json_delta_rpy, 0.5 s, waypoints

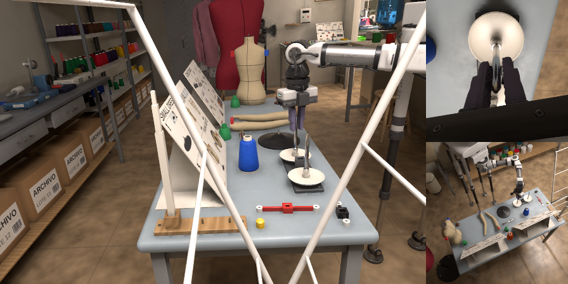R 743 52 130, 0 0 -100, -100 3 0, 15. Base. Camera 1212 851 467, -22 -90 -38, -96 27 -8

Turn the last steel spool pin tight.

{"arm": {"position": {"x": 0.1, "y": 0.2, "z": 0.2}, "rotation": {"roll": -0.2, "pitch": -0.1, "yaw": 65.6}}, "base": {"forward": 0.2, "left": 0.1, "turn_left": 0.0}}
